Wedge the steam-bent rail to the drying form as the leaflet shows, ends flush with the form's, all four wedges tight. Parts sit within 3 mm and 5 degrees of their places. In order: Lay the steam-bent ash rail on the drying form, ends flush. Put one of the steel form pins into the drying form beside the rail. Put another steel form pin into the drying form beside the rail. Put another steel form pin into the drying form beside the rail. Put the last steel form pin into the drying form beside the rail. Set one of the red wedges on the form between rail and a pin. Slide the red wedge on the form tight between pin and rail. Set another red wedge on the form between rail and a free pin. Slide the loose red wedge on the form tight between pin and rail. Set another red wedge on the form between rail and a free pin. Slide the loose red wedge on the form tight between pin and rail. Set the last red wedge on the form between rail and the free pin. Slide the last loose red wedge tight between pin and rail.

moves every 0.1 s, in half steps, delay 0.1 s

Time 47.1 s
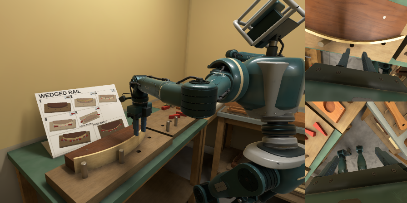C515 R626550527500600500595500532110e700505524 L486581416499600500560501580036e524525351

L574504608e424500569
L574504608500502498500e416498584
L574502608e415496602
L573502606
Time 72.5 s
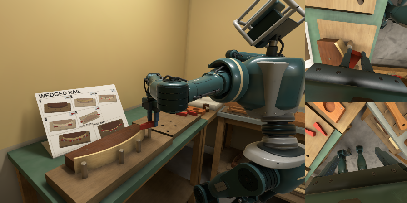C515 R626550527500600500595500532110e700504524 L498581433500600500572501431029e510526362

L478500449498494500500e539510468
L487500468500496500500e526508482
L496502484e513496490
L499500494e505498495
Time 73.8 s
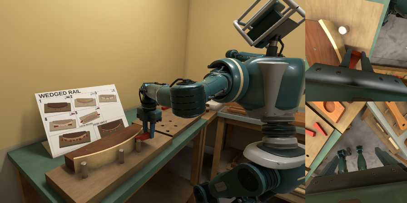C515 R626550527500600500595500532110e700504524 L494591423500600499575499433029e519526354

L500532500
L500526500
L500514500
L500504500500500500510
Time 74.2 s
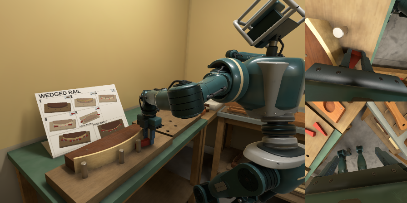C515 R626550527500600500595500532110e700504524 L494598423500600499575500433029e518527355

L500500500500500500506
hold
hold
L502500502
L510498511
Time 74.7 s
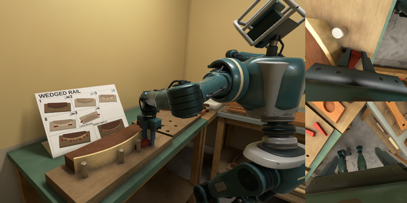C515 R626550527500600500595500532110e700504524 L494599423500600499575500433035e518527355

L517498520
L517500520
L512500514
L507498509
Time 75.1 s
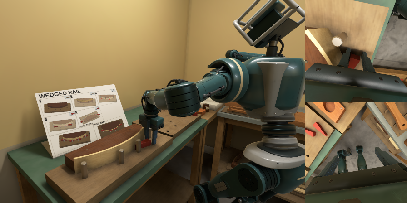C515 R626550527500600500595500532110e700504524 L497598426500600499575500433035e516526357

hold
L500500500
L500500500500500500479
hold
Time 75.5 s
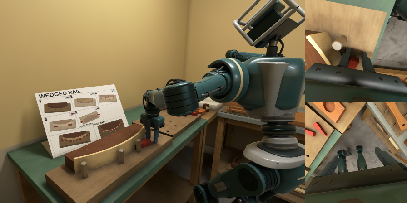C515 R626550527500600500595500532110e700504524 L498598428500600499575500433035e515526357

hold
hold
hold
hold
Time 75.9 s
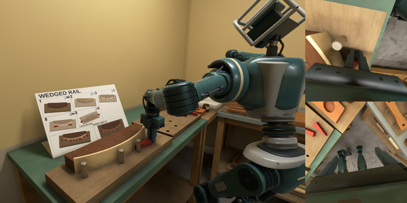C515 R626550527500600500595500532110e700504524 L498598428500600499574500433014e515526357

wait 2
L489500492500498500486e507508495
L475500486500494500500
L471500482500492500500
L473500484500494500500
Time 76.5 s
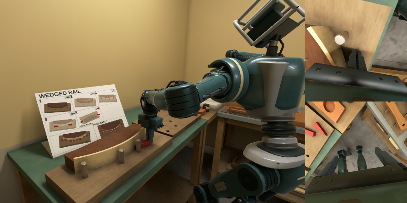C515 R626550527500600500595500532110e700504524 L494598426500600499576500435000e516527357

L477500485500494500500
L481502485
L486502486500498500500
L488502486
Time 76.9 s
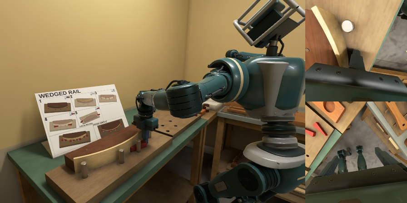C515 R626550527500600500595500532110e700504524 L490598422500600499579500438000e517527356

L490502487
L492502489
L495502493
hold
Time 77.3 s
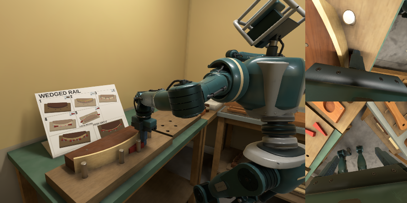C515 R626550527500600500595500532110e700504524 L488598420500600499579500438000e518527355

hold
L495502495
hold
hold
L495502493
L493502491
Le504506497
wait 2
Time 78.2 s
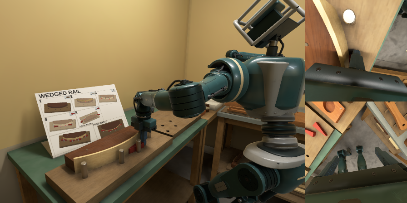C515 R626550527500600500595500532110e700504524 L488598420500600500578500438000e519527354

hold
hold
L500502502
L508500511
L513490516
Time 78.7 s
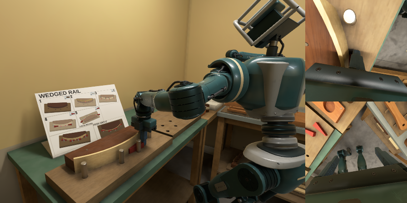C515 R626550527500600500595500532110e700504524 L488599421500600499579500438000e519527354

L513474516
L508446511e502500498
L508426511500498500500e502500498
L523428533500490500500e485502510
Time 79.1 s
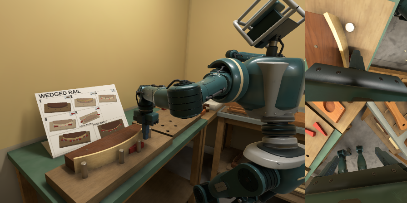C515 R626550527500600500595500532110e700504524 L490590423499600499579500439000e518527355

L540444561500482500540e459500537
L554470587500476500540e437496560
L564492601500472498540e424494581
L569502605500470498539
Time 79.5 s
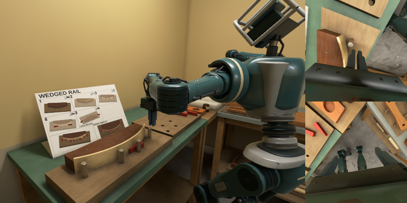C515 R626550527500600500595500532110e700504524 L500580438499600499587500451012e510527362

L569502607500468500500
L569504605500468500500
L569504607500468500500
L569502607502468500500
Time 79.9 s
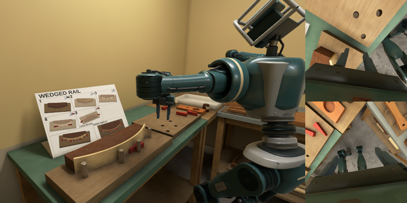C515 R626550527500600500595500532110e700504524 L514581461499600498596500472046e494523387

L569502607502468500500
L569502607502468500500e495484649
L569502607502470500500e508484642
L567502607502470500500e521486634
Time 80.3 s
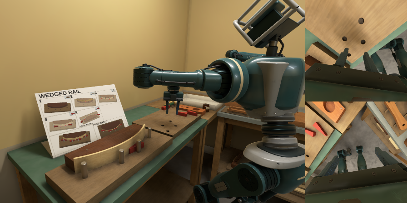C515 R626550527500600500595500532110e700504524 L529582484499600498600501495046e488520419

L567502607502468500500
L570502609502468500500
L569502607502468500500
L567502607502468500500
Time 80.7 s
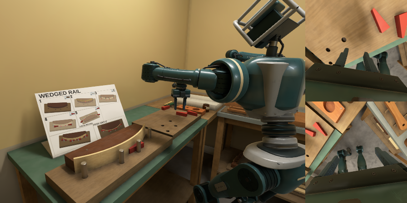C515 R626550527500600500595500532110e700504524 L544583507499600498598501518046e495518448

L568504609502468500500
L567510607502470500500e579504593
L562516600502470500500e581504580
L547530580502472500500
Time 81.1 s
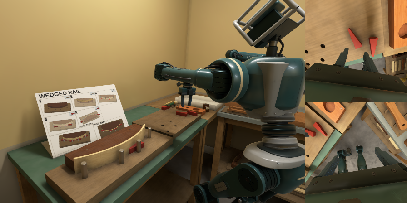C515 R626550527500600500595500532110e700504524 L559585530499600498592501540046e511519471

L531542558502478500500
L518540536502484500500
L507528519502490500500
L501514508
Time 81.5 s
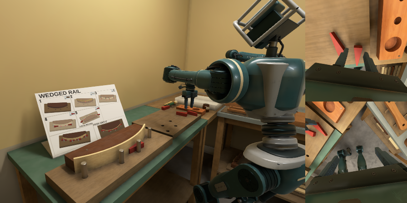C515 R626550527500600500595500532110e700505524 L566592541499600498585501553046e523523481

hold
hold
hold
hold
L500522502502498500500
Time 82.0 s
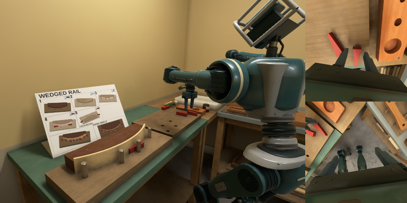C515 R626550527500600500595500532110e700505524 L566593541500600499584501554046e524525481

L501540504504498499500
L500544502
L500532502
L500518500
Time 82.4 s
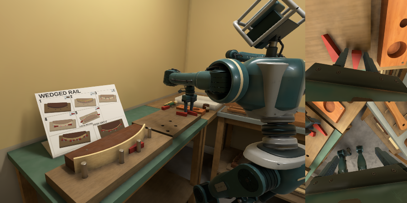C515 R626550527500600500595500532110e700505524 L566601542500600500584500555046e524528481

L500506500
hold
L500500500500500500460
L500500500500500500460
L500500500500500500460
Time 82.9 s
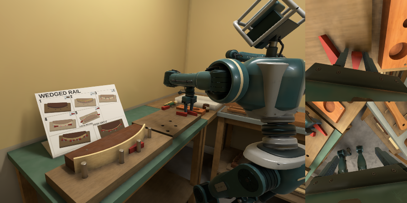C515 R626550527500600500595500532110e700505524 L566602542500600500584500555041e525529481

L500500500500500500463
hold
hold
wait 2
L500472500
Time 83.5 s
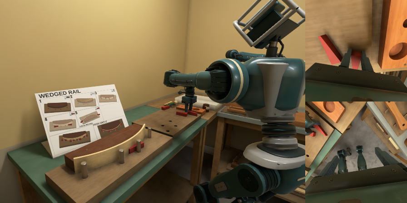C515 R626550527500600500595500532110e700505524 L566602542500600500584500555029e525530482

L500444498
L497418492500498500500e485452492
L489412481500494500500
L468426452500484500500
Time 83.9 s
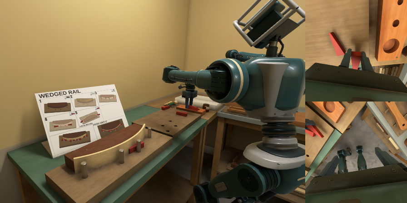C515 R626550527500600500595500532110e700504524 L566592541500600501584500555029e523524481

L447450421498474500500
L434476401498466500500
L428494392498462500500e416488406
L426504388498462500500
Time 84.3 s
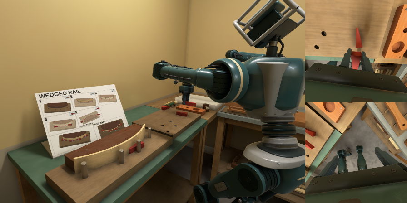C515 R626550527500600500595500532110e700504524 L554580524499600501570500571029e509517468

L426504386498462498500
L423504384498462498500
L426502386498462500500
L426502386498460500500
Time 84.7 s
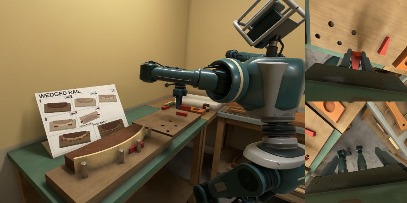C515 R626550527500600500595500532110e700504524 L538580499500600501548499588029e493518444

L426504388498460500500
L424504386498460500500
L426502388498462500500
L426502386500462500500
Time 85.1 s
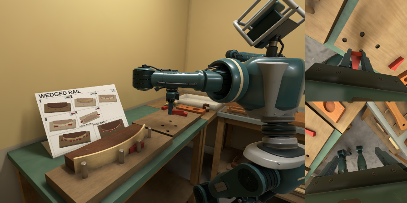C515 R626550527500600500595500532110e700504524 L523580475500600500520500598029e488521413

L426502386500462500500
L426502386498460500500
L426502388498460500500e571522373
L424502388498462500500e579526384
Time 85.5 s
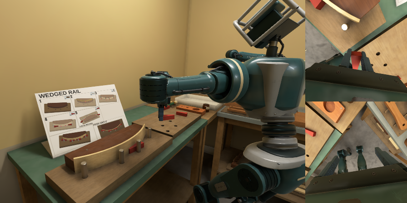C515 R626550527500600500595500532110e700504524 L507580451499600500492500600029e497524380

L424504388500462498500e584520400
L424504386498462500500e580514419
L424502388498462500500
L424500388498462500500
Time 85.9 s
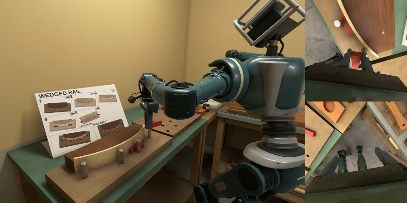C515 R626550527500600500595500532110e700504524 L491580426500600500464500593029e515529358

L426502388500462500500e557504461
L426502386500462500500e546506471
L424502388498462500500e528504484
L424500390498462500500
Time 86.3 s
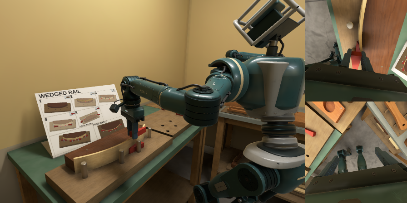C515 R626550527500600500595500532110e700504524 L475581402500600500439500579029e527529349

L427500394498462502500
L437502407498468502500
L448500425498474502500
L462500449498482500500
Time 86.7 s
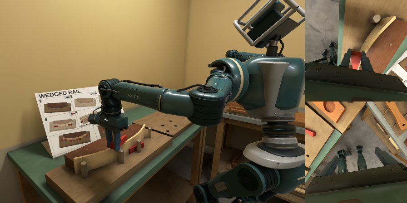C515 R626550527500600500595500532110e700504524 L462581380500600500421500561029e529529348

L475500469500490500500
L488500486500496502500
hold
hold
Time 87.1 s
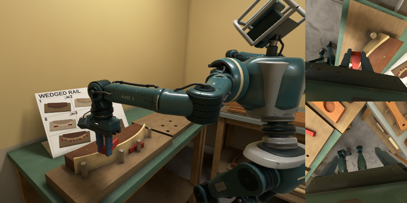C515 R626550527500600500595500532110e700504524 L457581374499600500417500555029e528528349

hold
hold
L500522500e498516502
L500544498498500500500
L500552498
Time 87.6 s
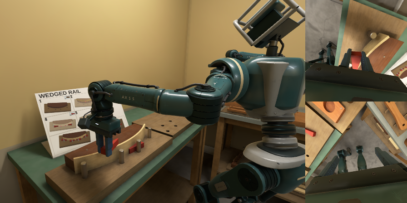C515 R626550527500600500595500532110e700504524 L457582374499600499417500555029e528529349

L500546498
L500542498
L500538498
L498532500
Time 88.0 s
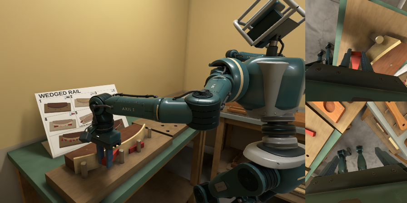C515 R626550527500600500595500532110e700504524 L457593374499600499417500555029e528532349

L500524502
L500514502
L500504500500500500510
L500500500500500500506
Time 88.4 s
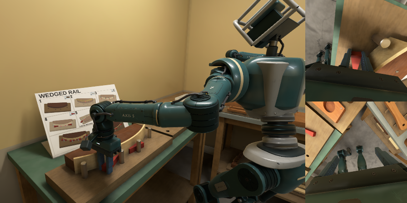C515 R626550527500600500595500532110e700504524 L457598374499600499417500555029e527534350

L500500500
hold
L500500498
L492500489
L486498478
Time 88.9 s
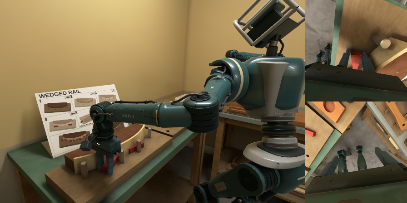C515 R626550527500600500595500532110e700504524 L457598374499600499417500555035e527534350

L486498478
L489500483
L493500491
hold
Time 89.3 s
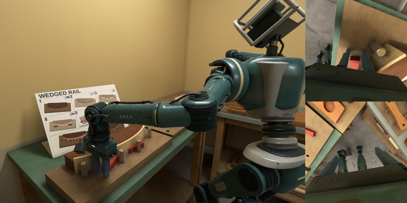C515 R626550527500600500595500532110e700504524 L454598369499600499417500555035e526534350

hold
L500500500500500500479
hold
hold
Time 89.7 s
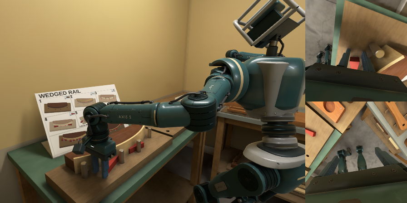C515 R626550527500600500595500532110e700504524 L454598369499600499417500555032e526534350

hold
hold
hold
L506500513500502500486
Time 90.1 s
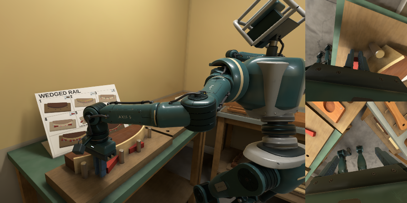C515 R626550527500600500595500532110e700504524 L454598369499600499417500555014e526534350

L510500527500504500500
L511500531500506500500
L511500531500506500500
L510500527500504500500
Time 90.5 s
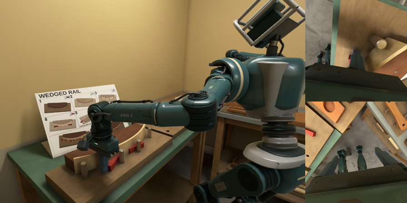C515 R626550527500600500595500532110e700504524 L456598374499600499419500558000e526534350

L509500521500502500500
L511500517e502508500
L510502515
L508502513
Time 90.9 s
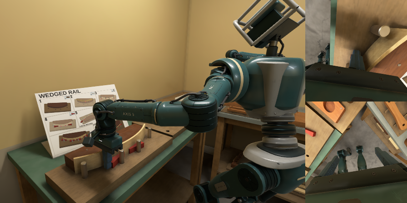C515 R626550527500600500595500532110e700504524 L458598378499600498420500559000e526534350

L508502511
L507500509
hold
hold
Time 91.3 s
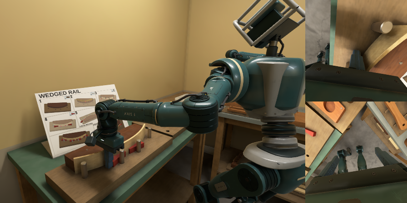C515 R626550527500600500595500532110e700504524 L459598380498600498419500559000e527534350

L505502507502502498500
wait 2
L498502498
L490500489
L487486484
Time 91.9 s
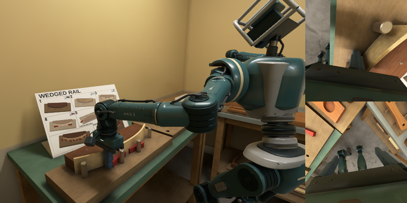C515 R626550527500600500595500532110e700504524 L458598379499600499420500560000e527534350

L490468485
L497440494500504500500
L505420509500512500500
L528430538500532500500
